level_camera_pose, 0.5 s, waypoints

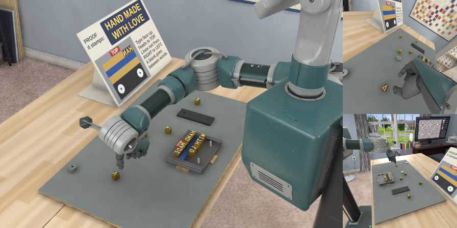R -135 807 910, -18 98 10, 39 -2 92, 16, tips 15 25 124, 15 69 126, 6 43 74, -10 40 66, -22 39 59. Camera 885, 0 58 82, 100 0 0
R466702478482598510539498592016t500500500i500500500m500500500r500500500l500500500

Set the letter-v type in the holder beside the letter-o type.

R458705474484598515564499577016m500500499l500500499
